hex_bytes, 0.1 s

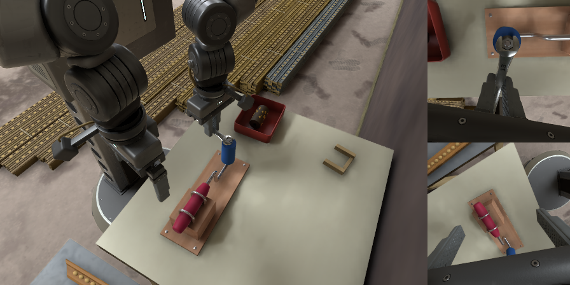R -129 448 281, 0 100 0, -72 0 70, 110. L -5 560 481, 0 100 0, -69 0 -72, 12. Base. Camera 682, 0 79 62, 100 0 0

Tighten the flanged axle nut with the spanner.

8008008008008008000067FE7DF8037FE7FB89BFFF800800800
